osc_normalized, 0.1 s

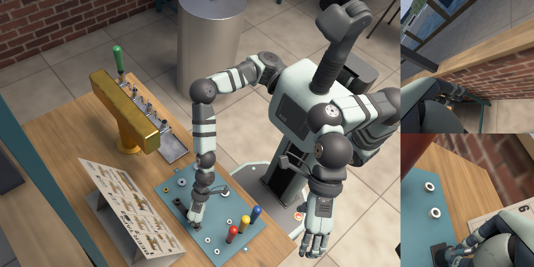R 542 23 48, 0 0 -100, 80 60 0, 2, tips 12 26 105, 14 45 106, 5 37 57, -8 34 51. L 498 303 542, 1 0 -100, -66 -75 0, 81, tips 13 10 103, 18 -89 104, 3 -89 105, -11 -90 102. Base. Camera 862 337 1237, -39 -43 -81, -80 60 7

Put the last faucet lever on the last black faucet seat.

[0.000, 0.000, 0.000, 0.000, 0.000, 0.000, 0.94, 0.000, -0.006, 0.000, 0.000, 0.008, -0.003, 0.000, 0.000, 0.000, 0.000, 0.000, 0.000, 0.000, 0.000, 0.000, 0.000, 0.000, 0.000, -1.00, 0.000, 0.000, 0.000, 0.000, 0.000, 0.000, 0.000, 0.000, 0.000, 0.000, 0.000, 0.000, 0.000, 0.000, 0.000]
